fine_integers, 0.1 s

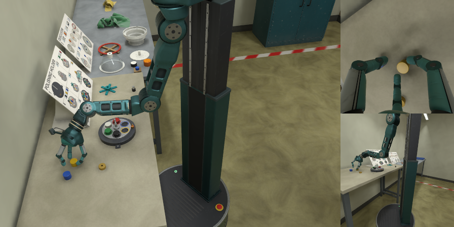R 538 -187 40, 37 5 -93, -92 -14 -38, 50, tips 0 -33 153, 29 17 152, -29 17 152. Base. Camera 761 757 1018, -50 -57 -65, -73 68 -4
53780,-18727,3958,-21414,18455,-3628,5020,0,-3315,15263,2893,1670,15240,-2913,1682,15225,0,0,0

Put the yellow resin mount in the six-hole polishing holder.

53784,-18733,3151,-21406,18448,-3656,5043,0,-3272,15239,2918,1669,15234,-2911,1723,15219,4,1,2
